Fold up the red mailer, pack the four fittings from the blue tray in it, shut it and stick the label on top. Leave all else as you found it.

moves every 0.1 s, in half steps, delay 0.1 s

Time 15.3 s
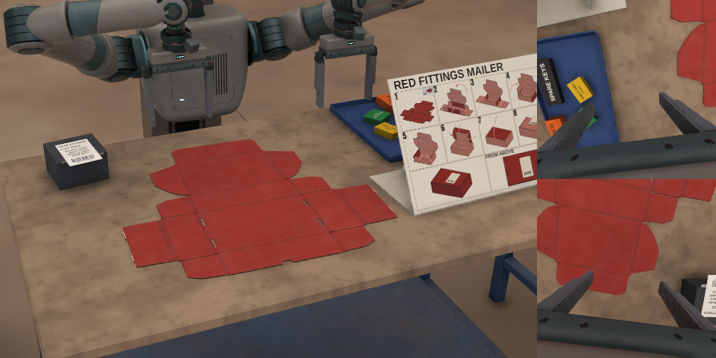C529 R450692671502600495408500462113e366638680 L549696711502600496407500462111e594641786

R471554357477502491475 L480542349477504491500
R472552359476502492474 L481540351476504492476e457512406
R472552359476504492500 L483540350476504492500e454514409
R471554357476504492475 L483540350476502492475
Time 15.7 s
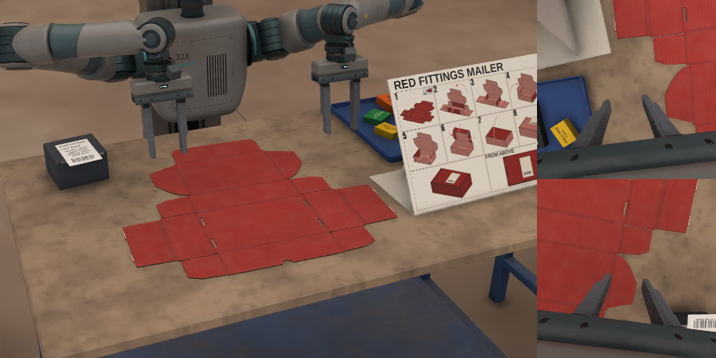C529 R445701646507598484407500463061e360647678 L546704686506599484407500464061e588643770

R471556357476504492500 L483542350475502490500
R473556365476504492475 L482544357476504492475
R479556400481502493500e488544489 L488548392481504493500
R487556439488502496491e490534492 L493552433488502496490
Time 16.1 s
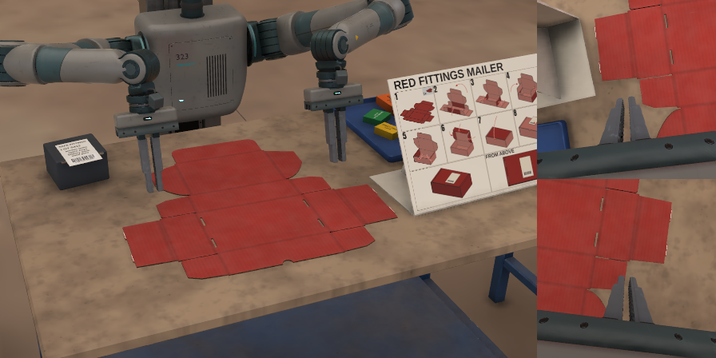C529 R440711622511595471406500465010e356656676 L543711660511595472406500465011e579646755

R497554476e496526493 L497554473
R501550494497500499500 L500552493
R501536502 L500536500
hold
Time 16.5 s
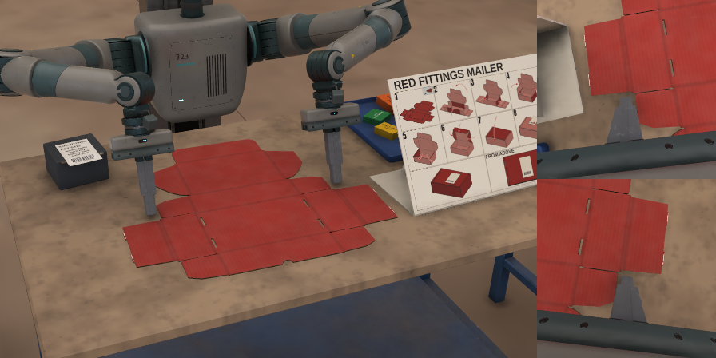C529 R439721617512594468406500466000e354660675 L542721655512594468406500466000e577651749

hold
hold
R509506506 L490506499
R516502511 L482502497e486494490
R522502512 L476502496
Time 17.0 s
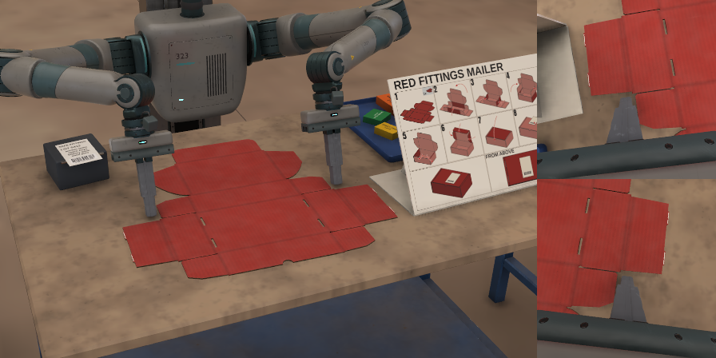C529 R439721617512594467406500466000e354661675 L542721655512594468406500465000e578652749

R525502513 L476502496
L485502498
hold
L490502499
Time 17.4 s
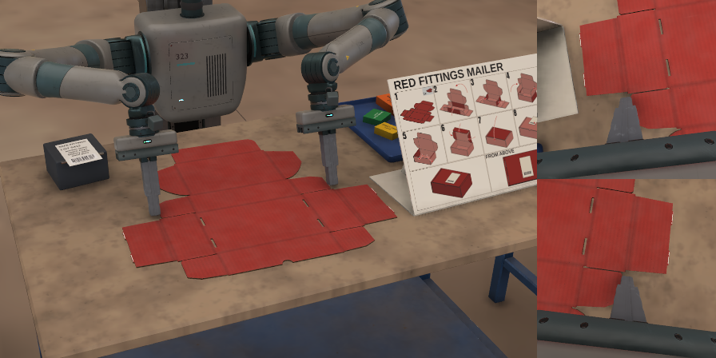C529 R441721618511594467406499466000e356661674 L540721654513594468406501465000e575651748

hold
hold
R512490507 L490490499
R512478507 L490478499
R514464508 L487466499
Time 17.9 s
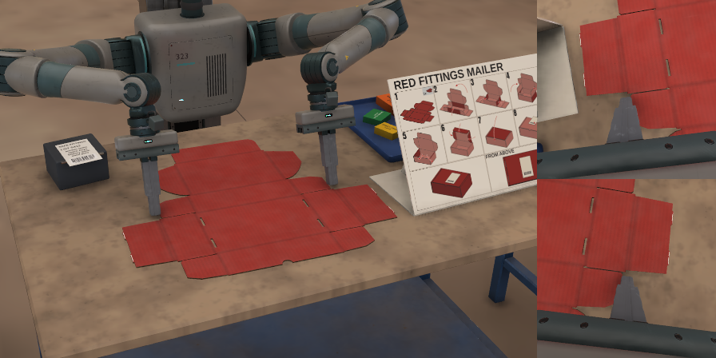C529 R441721618510594467406499466000e356660674 L539721654513594469406502465000e575651748

R518456510 L483456499
R521456510 L479456497
R519462511 L481460496
R506472506 L494474502
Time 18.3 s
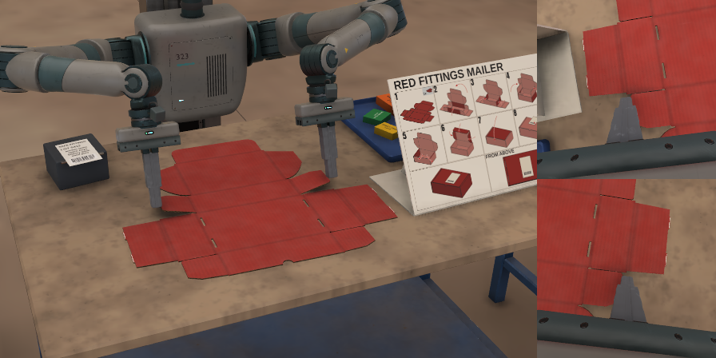C529 R442715618510594467406498466000e358658674 L539715654513594469406502465000e574648748

R490486499 L512488507
R478512495 L524514511
R474532493 L526534512
R483546496 L515548509e517524504
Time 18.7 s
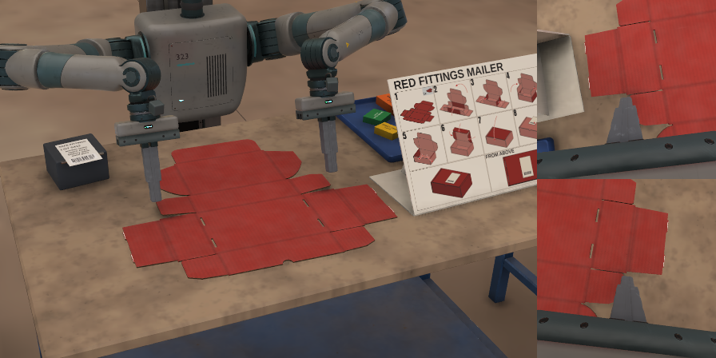C529 R442712618511594468406500466000e357657675 L539712654512594468406501466000e575648749

R496546500 L506546506
R510530505e508508495 L492528498
R521510510 L481510496
R524484511 L478486495
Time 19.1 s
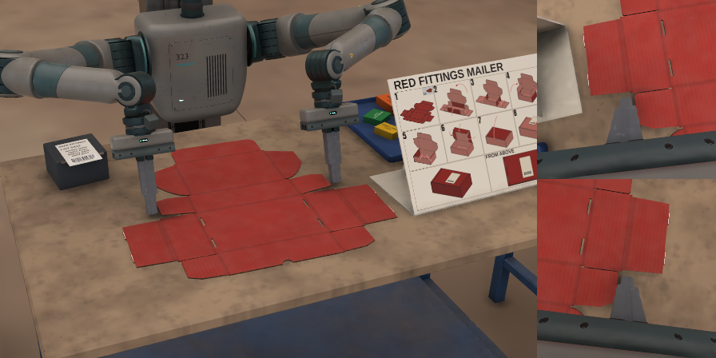C529 R440720617512594468406500466000e355661674 L541720655512594468406500466000e577651749

R521466510 L481468496
R524452511 L478454495
R529448512 L471448492
R536450515 L463450490
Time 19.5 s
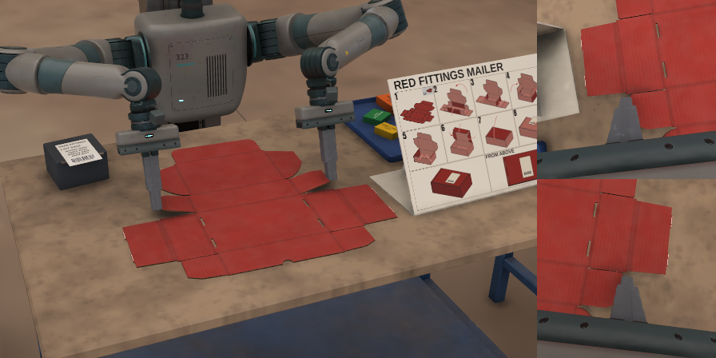C529 R442716618511594468406499466000e357658674 L539716654513594469406501465000e575649748

R542454518 L458454486e468478483
R548460519501498494500 L453462485497502507500e470482483
R553468521504496491500 L446468482496504509500
R562482522506494487500 L439482479494504513500
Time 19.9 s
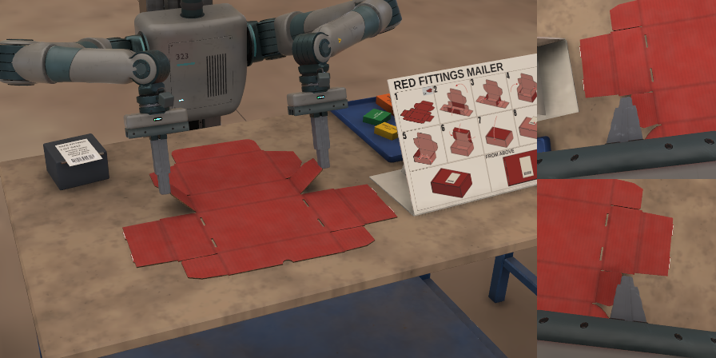C529 R448708620511594468406499466000e362654674 L533708652512594468406501466000e570645746

R568490525505494485500 L434490475495506515500
R570504529504494483500 L428504477494506516500
R570518529505494485500e526512488 L429518479494506516500
R564534526505494485500 L435534480492506514500
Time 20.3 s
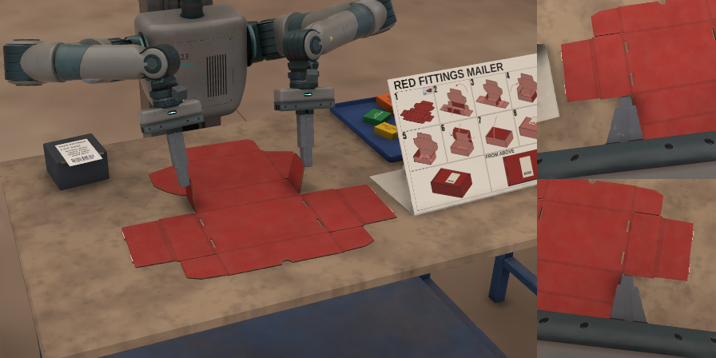C529 R459706624519594471407508463000e366654673 L522706648504594466405492468000e566646742

R557542523504496488500 L443544482496504512500
R544548517504498491500 L458548486496504509500
R532546513 L469546489e489526479
R520538509 L480538494
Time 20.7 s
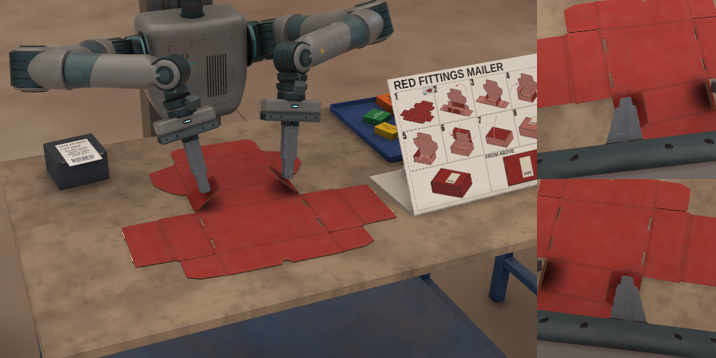C529 R469713628527593474409515461000e370657671 L512713644496593463406485471000e565651738

R513528509 L490522499500500500500
R499500503499500503500 L515470509501498494500
R487474499498500504500 L541414519504496491500
R478452495499502506500 L558370532508492486500
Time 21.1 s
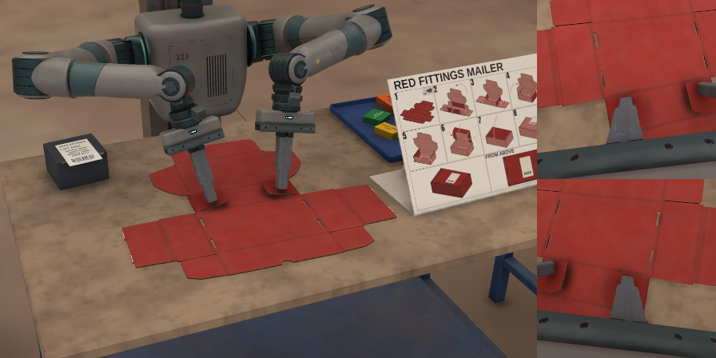C529 R471718629528593474409516461000e371660670 L510717643496593463405484472000e564652737

R475444495497502507500 L558358546510488486500e484422531
R475446495 L536368572518484491500e479420535
R477448493500502507500 L515380597522480498500
R476450496501502509500 L497404625525478503500
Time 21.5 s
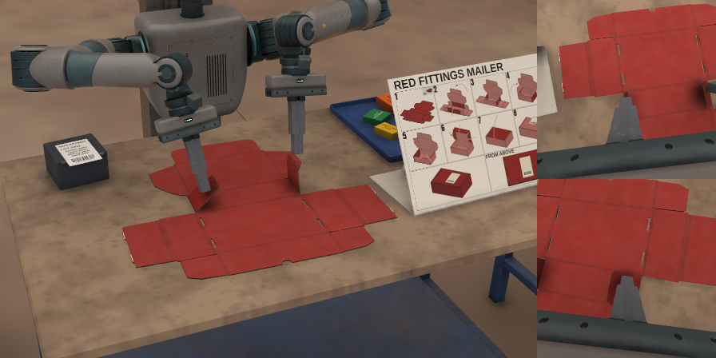C529 R467710627524593473409513462000e370656671 L519695650505595468407493465000e562639743

R476452496504502510500 L490426644525478505500
R477454498505502511500 L490452658523480507500e531458563
R477456498508502512510 L489472666520482506500e541464571
R482462502511502514500 L487488670519484507500e546472575
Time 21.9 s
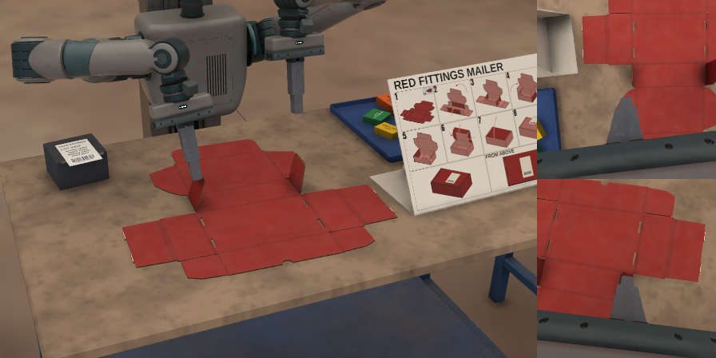C529 R463702626520595475408509463000e371652673 L518681672505598482412496453000e564630752

R485468507517502515523 L487502670519484507500e547484574
R492476510522502517500 L486512668518484505500e549492573
R494482513526502519513 L487520665516486506500e549496573
R497484514529502519500 L485524666516488506500e547500574
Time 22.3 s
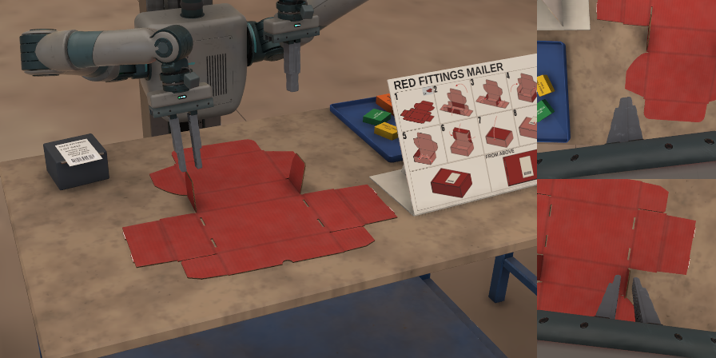C529 R460696627511598483407504464023e377648673 L516680700503600491417498445000e572625766

R495486515528502518500 L487526658514488508500e545502571
R498488511519500511500 L489520614
R497494507509500506500 L494512561
hold
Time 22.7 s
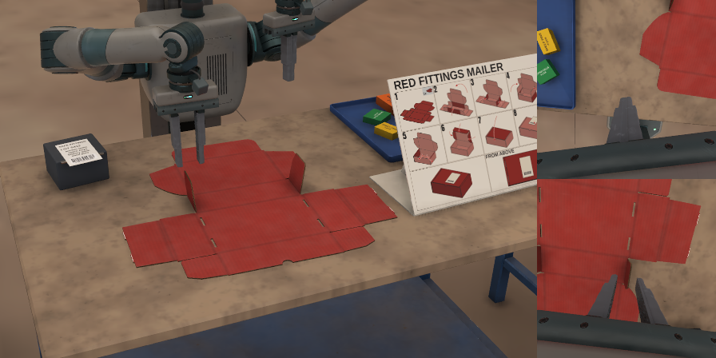C529 R460694629501600499406501466036e388646672 L514684725501600498421499439000e580624779

hold
R498498501 L498500501503500501500
hold
hold
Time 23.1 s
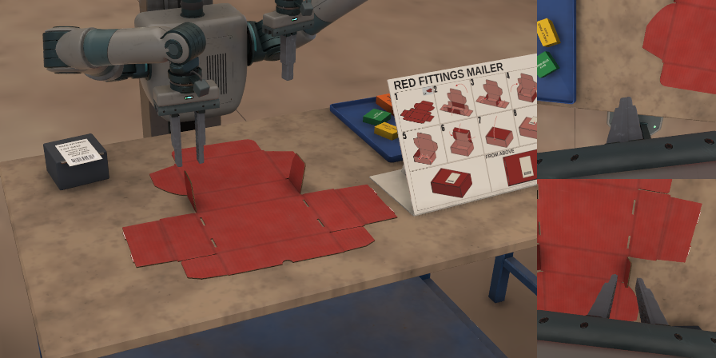C529 R460694629500600500406500466036e389646672 L513685727500600500421500439000e580625779

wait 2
R499498503 L498498504
R498496504
hold
L497498502
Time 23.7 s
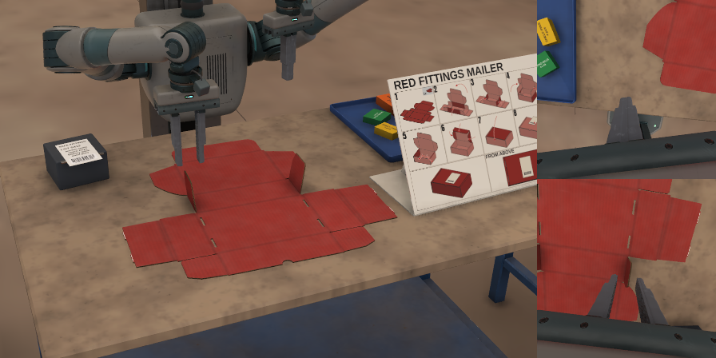C529 R460694629500600500406500466036e389646672 L513685728500600500421500439000e580625779

hold
hold
hold
R498536501 L499498503
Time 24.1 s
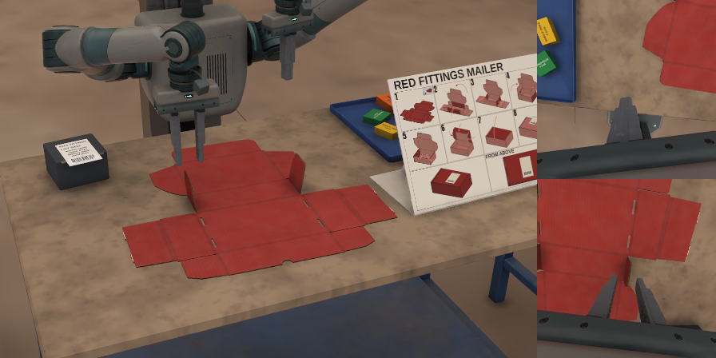C529 R460694629500600500406500466036e389646672 L513685728500600500421500439000e580625779

R496572500
R497602499503500501500e486548483
R498598501
R502566503
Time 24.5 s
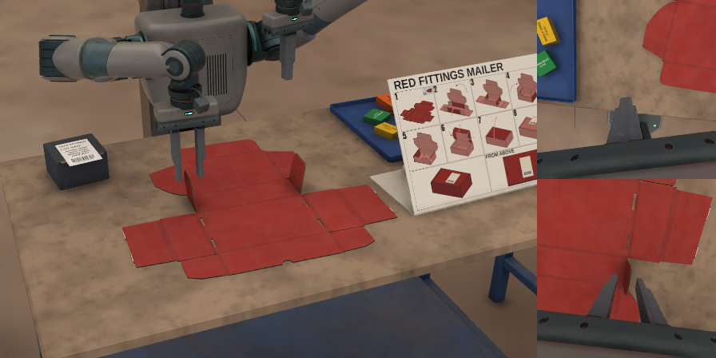C529 R459706629500600500406500466036e386651671 L513685728500600500421500439000e580625779

R503532505500500500464
hold
hold
hold
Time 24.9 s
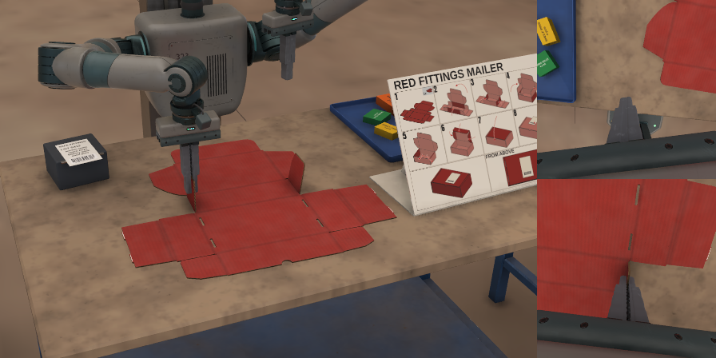C529 R460712629500600501406500466002e386654669 L513685728500600500421500439000e580625779

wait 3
R498498497500506500500
R496498490500514500500
R494498480500528500500
R493498474498540501500
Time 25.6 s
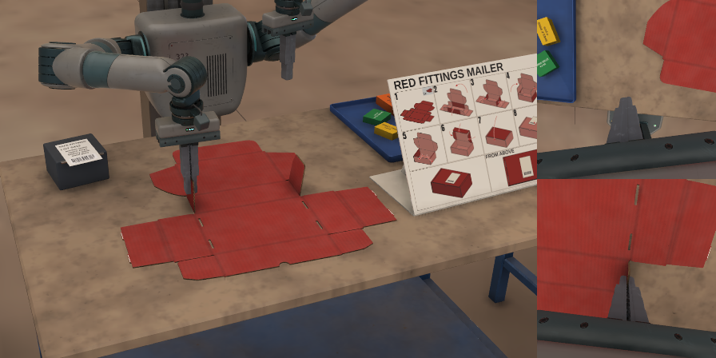C529 R460712628500600501405500470002e386654669 L513685728500600500421500439000e580625779

R493498471498550501500
R497498473498554501500
R502498480499556498500
R506498487499556498500
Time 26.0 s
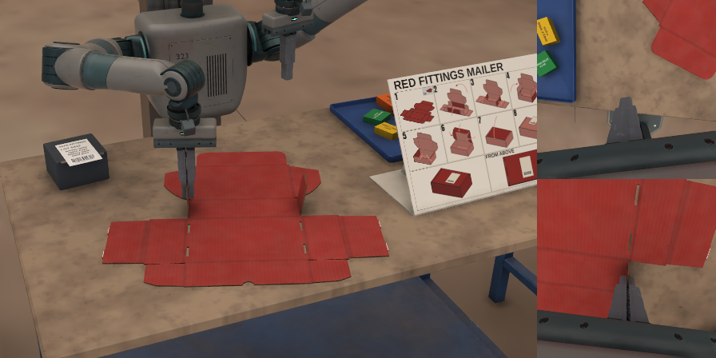C529 R459712623499600501400499498002e388654669 L513685728500600500421500439000e580625779

R510498494500558500500
R515498498500556500500
R518498503500552500500
R518498505500542500500
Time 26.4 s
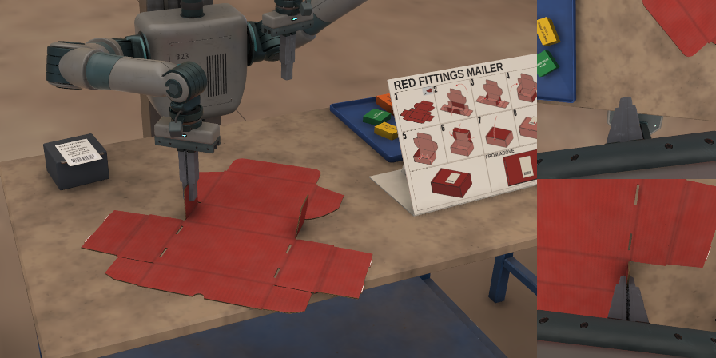C529 R461712621500600501405500532002e391654669 L513685728500600500421500439000e580625779

R513498506500528500500e517492504
Re511494502
hold
hold
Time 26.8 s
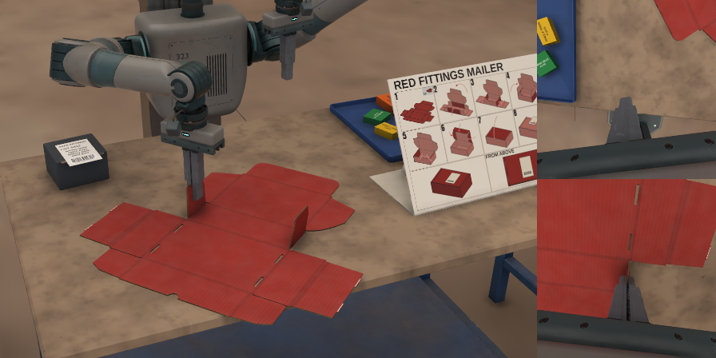C529 R463712622500600501411500546002e393652670 L513685728500600500421500439000e580625779

R498498501
R498498501500502500500
R502498503498510501500
R510498508498520501500
R522498512498536501500
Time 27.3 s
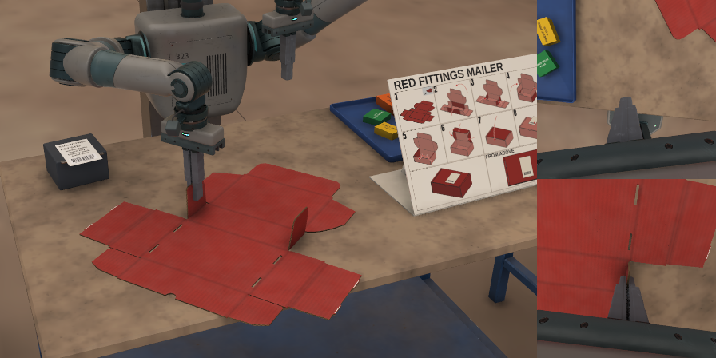C529 R463712622500600501413500549002e393652670 L513685728500600500421500439000e580625779

R533498519498548501500
R544498524498558501500
R553498530498564501500
R560498535500568500500
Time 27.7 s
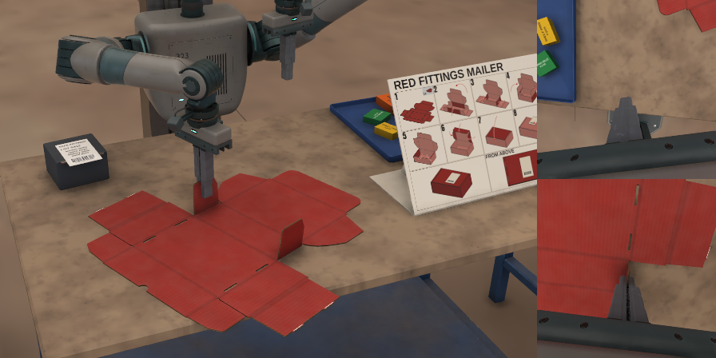C529 R469712625499600500430500571002e396651670 L513685728500600500421500439000e580625779

R569498541500570500500
R574498545500572500500
R579498549500572500500e566484517
R582498550500572500500
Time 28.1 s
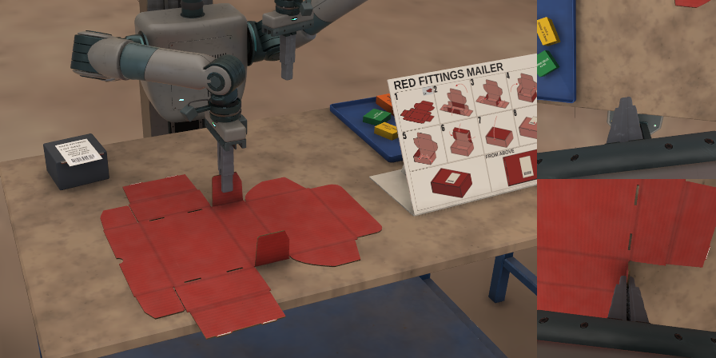C529 R481712632499600500465500594002e405649672 L513685728500600500421500439000e580625779

R585498552500572500500
R585498552498570501500
R584498553498568501500
R581498553500566500500
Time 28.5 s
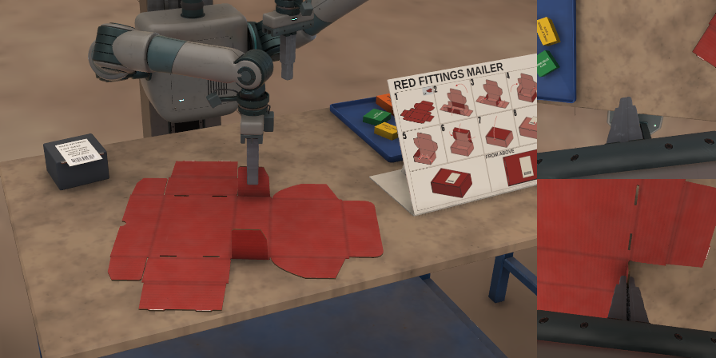C529 R495712640499600500506500600002e417646675 L513685728500600500421500439000e580625779

R578498552500564500500
R574498550500562500500 L498498501
R569498549500558500500
R562498548500554500500
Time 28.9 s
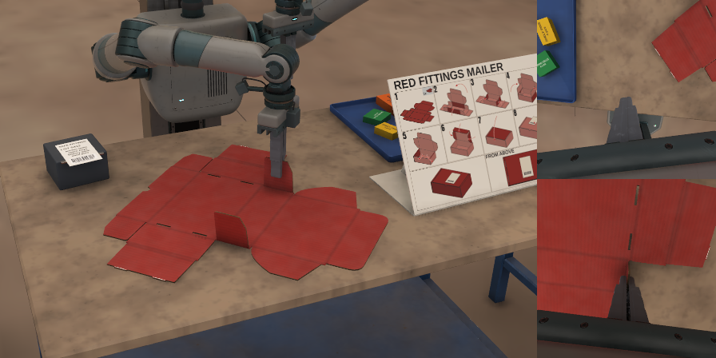C529 R509712649499600500543500590002e429644680 L513685728500600500421500439000e580625779

R555498546500552500500
R549498543500548500500
R545498540500544500500e547494529
R537498536500538500500
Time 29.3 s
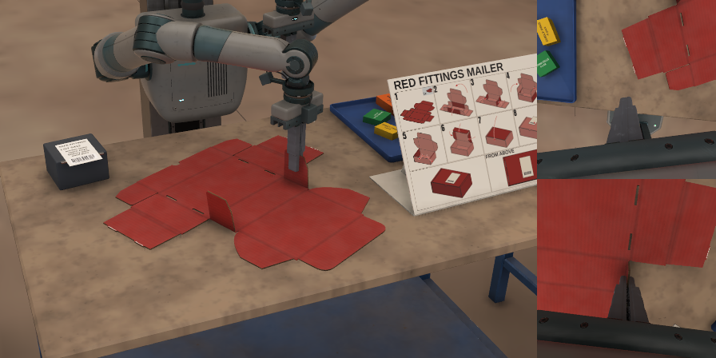C529 R519712656499600500568500573002e438643685 L513685728500600500421500439000e580625779

R528498529500530500500
R518500521500522500500
R510500512500514500500
hold
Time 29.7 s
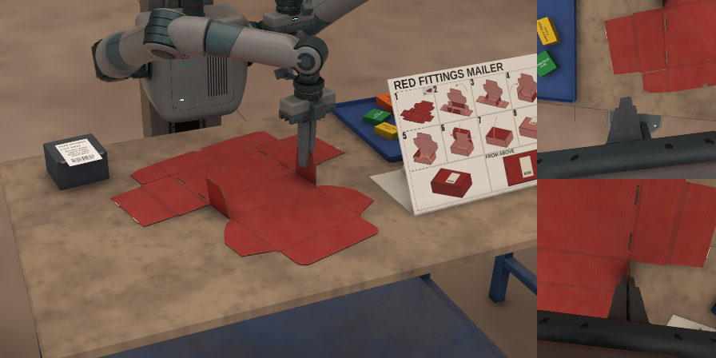C529 R524712661499600500580500560002e443642689 L513685728500600500421500439000e580625779

R500500504500502500532
hold
hold
hold
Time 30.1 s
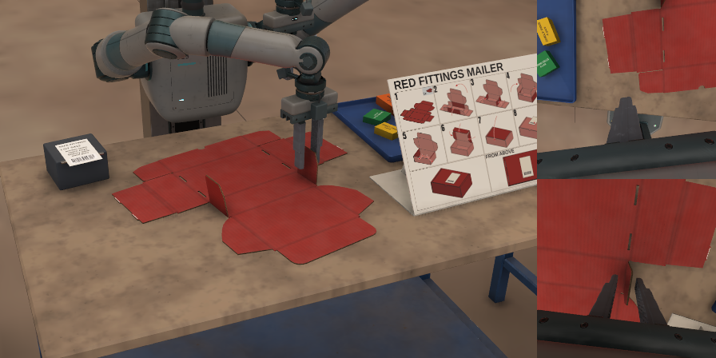C529 R525712661499600500581501559034e444642689 L513685728500600500421500439000e580625779

hold
hold
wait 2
R496496500
hold
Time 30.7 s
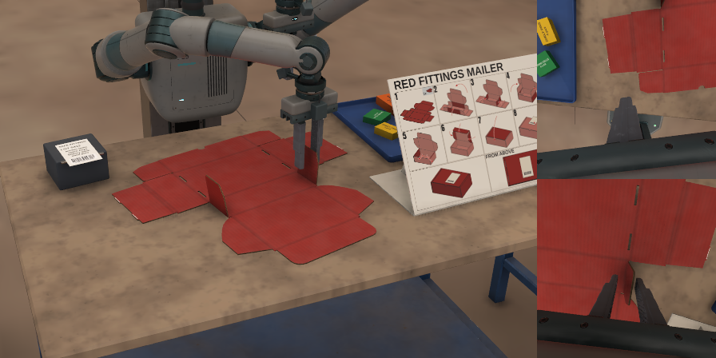C529 R525712661499600500581501559034e444642689 L513685728500600500421500439000e580625779

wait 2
R497498502
hold
R497490502 L497500499
R497446502499500498500 L493514497
R493402500501498497500 L491528494499500498500
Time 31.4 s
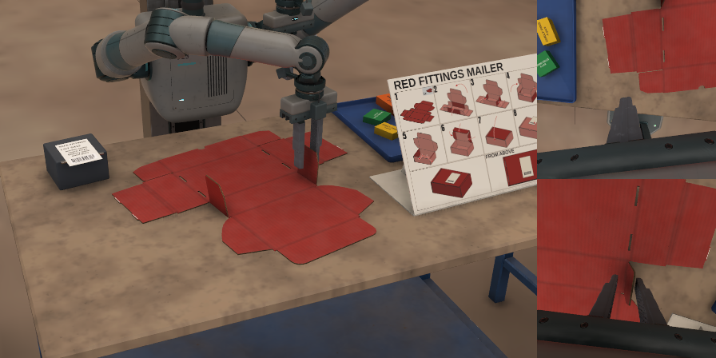C529 R524712661499600500581501559034e444642689 L513685728500600500421500439000e580625779

R469394500501478497500 L491538494
R441424500501452497500 L493540493
R411468498499426498500 L492542491500502500500
R396496497500412500495 L492544491
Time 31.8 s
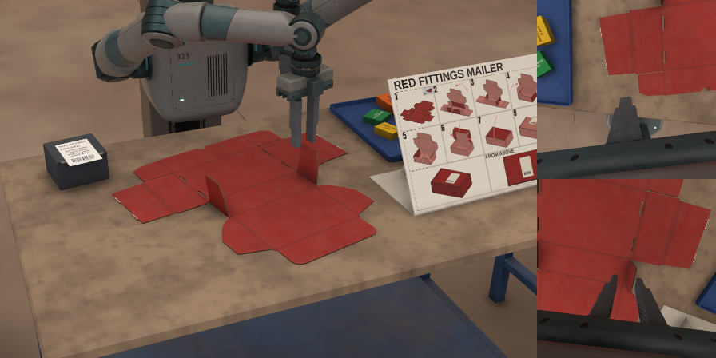C529 R521697661500600500574500567034e440636691 L512690727500600500421500439000e580626777

R387512498500406500500 L492544491
R386518499500404500500e384506455 L493542493
R386518499500402500497 L494542494500502500500
R386518499500402500494 L493542493e500514481
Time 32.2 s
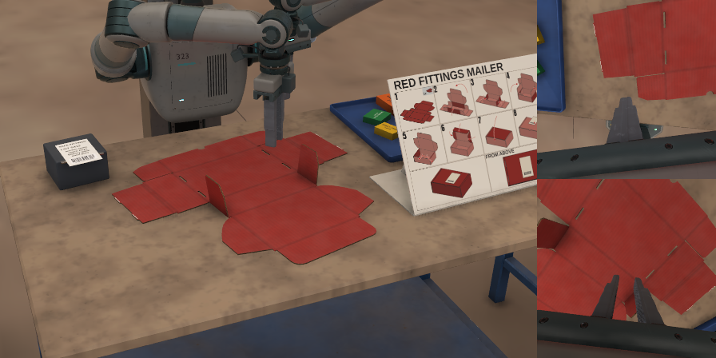C529 R503698660501600500530500595029e420634683 L512698725500600500420500439000e581630773

R387518498501402502500 L493542493
R386518497501402502497 L493542493
R386518497501402502500 L494542494500502500500
R385518498501402502497e393538481 L494540494
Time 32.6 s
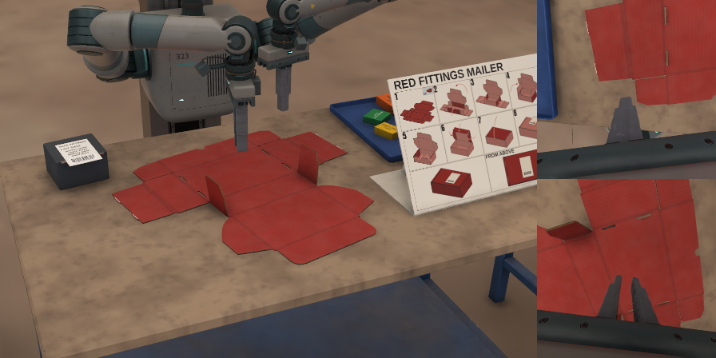C529 R484701660501600500473500596020e400638677 L511706723500600500420500440000e581632770

R386518499501402502500e396538486 L495534496
R388518500501402502497e396542490 L496526498
R387516498500402500500e397544495 L498520501
R387518498500402500497e397546499 L498518501
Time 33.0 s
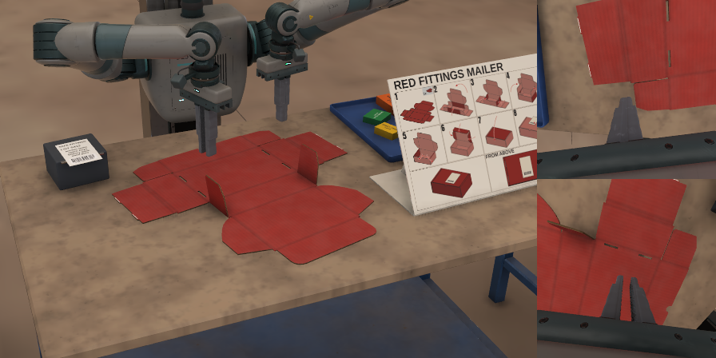C529 R465704659500600500424500565014e381644674 L510712722500600500419500441000e581634767

R387518498501402502500e399546505 L500518500
R387518498501402502500e404548509 L500518500
R389518497501402502500e404548514 L500518500
R389518497501402502496e405548518 L498516501
